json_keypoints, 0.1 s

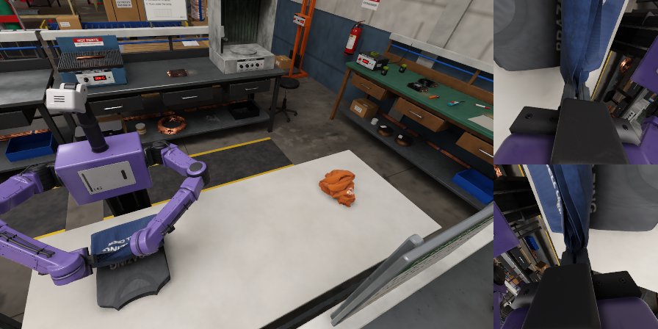R 441 -111 1000, -55 0 -83, 83 0 -55, 9. L 442 110 1000, -56 0 -83, -83 0 56, 8. Base. Camera 1043 197 1909, -65 36 -67, 43 90 7
{"right": {"points": [507.8, -111.4, 1099.7, 429.5, -111.5, 1007.6, 453.3, -111.4, 991.8]}, "left": {"points": [508.6, 109.9, 1099.8, 430.2, 110.0, 1007.9, 453.6, 110.0, 992.2]}, "base": [0.0, 0.0, 0.000]}

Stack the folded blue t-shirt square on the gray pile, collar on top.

{"right": {"points": [531.8, -111.3, 1074.6, 453.1, -111.2, 983.2, 472.8, -111.0, 969.4]}, "left": {"points": [531.7, 110.5, 1073.7, 451.9, 110.3, 983.2, 473.0, 110.3, 968.3]}}
